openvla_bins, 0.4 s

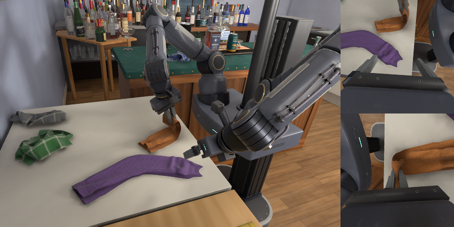R 7 22 885, 23 74 63, -80 51 -30, 10. L 102 109 657, -32 33 89, 90 -17 39, 110. Base. Camera 1301, 4 -87 -49

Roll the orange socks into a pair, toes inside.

113 137 117 152 124 93 13 133 128 130 129 116 121 255 128 128 128
